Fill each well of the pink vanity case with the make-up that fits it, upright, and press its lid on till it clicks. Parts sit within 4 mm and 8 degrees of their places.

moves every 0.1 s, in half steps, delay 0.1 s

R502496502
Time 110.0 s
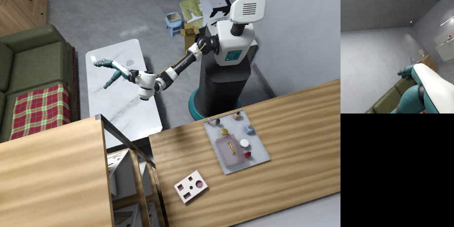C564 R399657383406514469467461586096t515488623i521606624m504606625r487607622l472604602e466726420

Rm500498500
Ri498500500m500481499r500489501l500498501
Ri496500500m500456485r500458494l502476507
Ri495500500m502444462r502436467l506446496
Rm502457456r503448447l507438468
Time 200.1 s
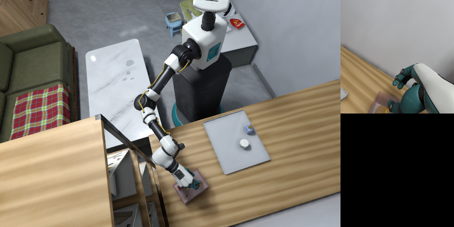C564 R507733273548587493547468418032t515523624i523570625m506570625r490540565l479539559e441707370

R526472522
hold
R503494505
hold
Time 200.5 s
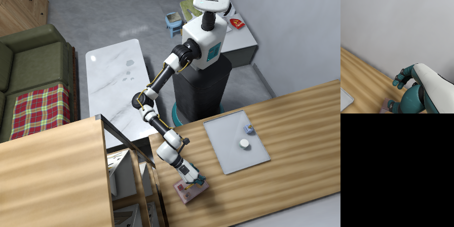C564 R510730276548587493547468418032t515523624i523570625m506570625r490540566l479539560e439706371

hold
hold
hold
hold
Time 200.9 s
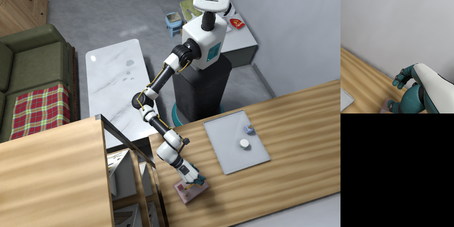C564 R510730276548587493547468418032t515523624i523570625m506570625r490540566l479539560e439706371

hold
hold
hold
hold
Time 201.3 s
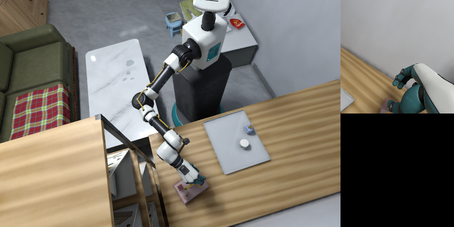C564 R510730276548587493547468418032t515523624i523570625m506570625r490540566l479539560e439706371

hold
hold
hold
hold
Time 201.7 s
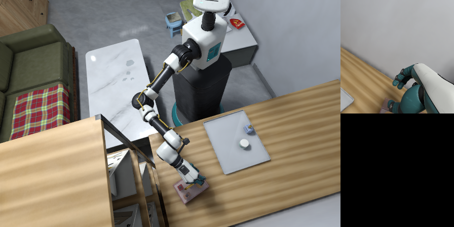C564 R510730276548587493547468418032t515523624i523570625m506570625r490540566l479539560e439706371

hold
hold
hold
hold
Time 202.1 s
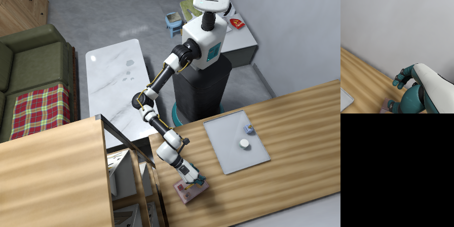C564 R510730276548587493547468418032t515523624i523570625m506570625r490540566l479539560e439706371

done
